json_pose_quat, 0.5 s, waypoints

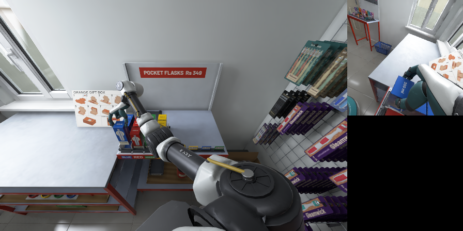R 610 -121 208, -26 22 -94, 64 77 0, 51, tips 15 11 125, 24 77 125, 7 77 125, -10 43 56, -22 42 51. Base. Head -40 40. Camera 61 -58 674, 58 -49 -65, -64 -77 0
{"arm": {"position": [0.610, -0.121, 0.208], "rotation": [0.164, -0.336, -0.926, -0.058], "gripper": 0.051, "thumb": [0.015, 0.011, 0.125], "index": [0.024, 0.077, 0.125], "middle": [0.007, 0.077, 0.125], "ring": [-0.010, 0.043, 0.056], "little": [-0.022, 0.042, 0.051]}, "base": [0.000, 0.000, 0.000], "head": [-0.697, 0.701]}

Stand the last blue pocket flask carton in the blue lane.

{"arm": {"position": [0.622, -0.125, 0.162], "rotation": [0.165, -0.342, -0.923, -0.059], "gripper": 0.037, "thumb": [0.017, 0.023, 0.124], "index": [0.023, 0.072, 0.125], "middle": [0.006, 0.071, 0.125], "ring": [-0.010, 0.043, 0.055], "little": [-0.021, 0.041, 0.051]}, "head": [-0.680, 0.700]}
